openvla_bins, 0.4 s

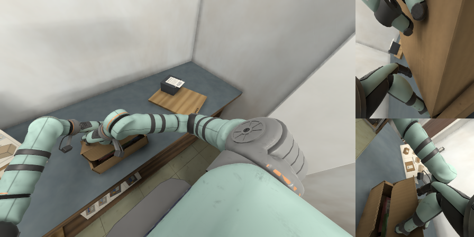R -305 100 476, -25 44 86, -97 -8 -24, 81, tips 16 -9 103, 17 89 104, 3 90 105. L -399 69 593, -23 43 87, -74 50 -45, 81, tips 13 11 103, 18 -88 105, 4 -89 105. Base. Camera 591, 6 -61 -79

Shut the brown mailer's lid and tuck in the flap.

132 144 140 127 107 137 221 126 128 128 128 128 128 128 128 128 128 128 128 128 128 128 255 128 128 128 128 128 128 128 128 128 128 128 128
